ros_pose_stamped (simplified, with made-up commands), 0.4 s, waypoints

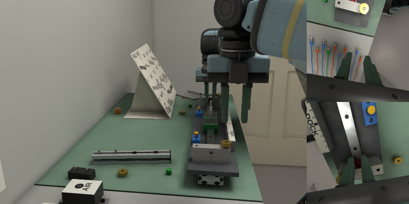R 410 -156 947, 0 0 -100, 100 -1 0, 14. L 370 379 1066, 0 0 -100, -100 1 0, 26. Base. Camera 428 964 1268, 17 -94 -28, -98 -17 -3
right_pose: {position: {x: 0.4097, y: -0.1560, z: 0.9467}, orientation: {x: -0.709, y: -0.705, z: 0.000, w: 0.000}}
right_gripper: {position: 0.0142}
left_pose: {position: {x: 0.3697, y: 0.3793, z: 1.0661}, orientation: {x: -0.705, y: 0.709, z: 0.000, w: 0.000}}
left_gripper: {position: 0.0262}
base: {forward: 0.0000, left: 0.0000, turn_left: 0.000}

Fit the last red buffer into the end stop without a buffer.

right_pose: {position: {x: 0.4095, y: -0.1570, z: 0.9467}, orientation: {x: -0.709, y: -0.705, z: 0.001, w: 0.000}}
right_gripper: {position: 0.0262}
left_pose: {position: {x: 0.3697, y: 0.3795, z: 1.0663}, orientation: {x: -0.705, y: 0.709, z: 0.000, w: 0.000}}
base: {forward: 0.0000, left: -0.0001, turn_left: 0.000}
